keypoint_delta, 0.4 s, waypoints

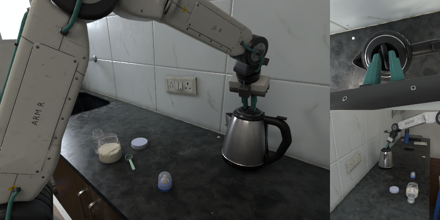R 293 242 630, 29 90 33, 76 0 -65, 16. Camera 472, -1 37 93, 100 3 0

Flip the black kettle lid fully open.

R502512503501501501501501501
